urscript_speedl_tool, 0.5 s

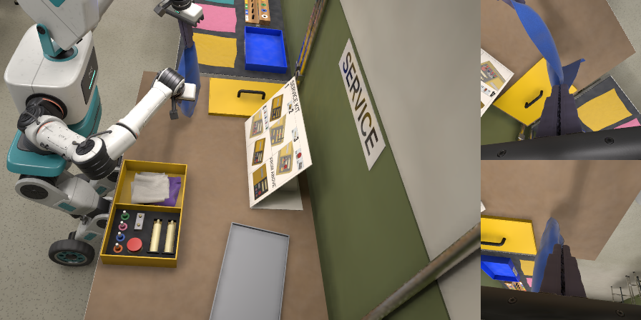R -99 910 1000, 2 80 61, -100 0 3, 2. L -79 779 1150, 14 97 22, -84 0 54, 2. Base. Camera 1131, 10 77 63, 99 -13 0

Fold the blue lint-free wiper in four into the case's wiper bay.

speedl(in_tool([0.035, 0.000, -0.042, -0.01, 0.31, -0.04]), a=5) # right
rq_move(255) # right
speedl(in_tool([0.024, 0.013, 0.046, -0.10, 0.20, -0.51]), a=5) # left
rq_move(255) # left
set_base([0.000, 0.000, 0.000])
